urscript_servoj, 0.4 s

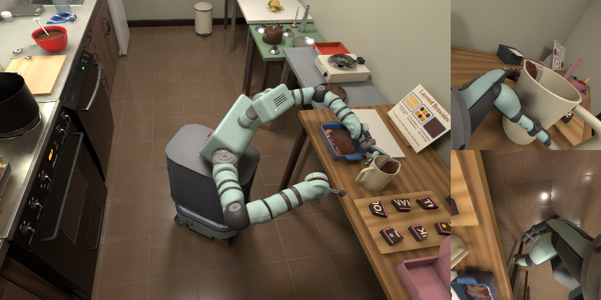R joints 125 88 -78 109 -78 80 -46, 571 -153 949, 29 89 -35, -11 -33 -94, 32, tips 13 17 104, 18 61 105, 3 62 106. L joints 116 63 -84 82 93 -15 96, 772 65 941, 18 -93 -33, -98 -19 2, 81, tips 12 26 94, 18 -104 94, 3 -105 96. Torso joints 54. Base. Camera 430 -888 1858, -25 61 -75, 90 42 4
servoj([2.1891, 1.5437, -1.3657, 1.9036, -1.3604, 1.4047, -0.8107]) # right
rq_move(155) # right
set_thumb([0.013, 0.017, 0.104]) # right
set_index([0.018, 0.061, 0.105]) # right
set_middle([0.003, 0.062, 0.106]) # right
servoj([2.0212, 1.1013, -1.4732, 1.4267, 1.6146, -0.2579, 1.6746]) # left
rq_move(0) # left
set_thumb([0.012, 0.026, 0.094]) # left
set_index([0.018, -0.104, 0.094]) # left
set_middle([0.003, -0.105, 0.096]) # left
set_torso([0.054])
set_base([0.000, 0.000, 0.0000])

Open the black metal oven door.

rq_move(154) # right
set_thumb([0.012, 0.017, 0.104]) # right
set_index([0.018, 0.062, 0.105]) # right
set_middle([0.004, 0.062, 0.105]) # right
servoj([1.9684, 1.1823, -1.3884, 1.4608, 1.7920, -0.3101, 1.4891]) # left
set_thumb([0.013, 0.026, 0.094]) # left
set_index([0.018, -0.105, 0.094]) # left
set_middle([0.003, -0.104, 0.096]) # left
set_base([0.000, 0.000, -0.0002])
